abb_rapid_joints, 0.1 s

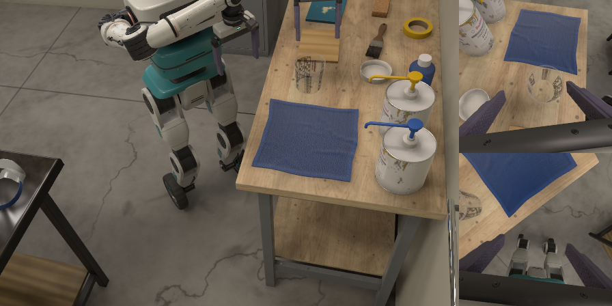R joints 112 3 -82 87 -68 99 -92, 368 57 1126, 0 0 -100, 0 -100 0, 128. L joints 51 109 -37 124 116 -64 -6, 390 373 1097, 45 -29 -84, -45 -89 7, 128. Torso joints 385. Camera 1456 -513 2144, -58 26 -77, 51 85 -10
T_ROB_R: MoveAbsJ [111.9,2.9,-82.1,87.1,-68.3,99.5,-92.5], vmax, fine, tool0;
T_ROB_R: g_MoveTo 128.0;
T_ROB_L: MoveAbsJ [50.6,109.4,-36.8,123.7,115.9,-64.1,-6.2], vmax, fine, tool0;
T_ROB_L: g_MoveTo 128.0;
Set_torso [384.6];

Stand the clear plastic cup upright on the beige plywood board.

T_ROB_L: MoveAbsJ [55.7,112.8,-51.0,128.2,118.4,-49.0,-18.8], vmax, fine, tool0;
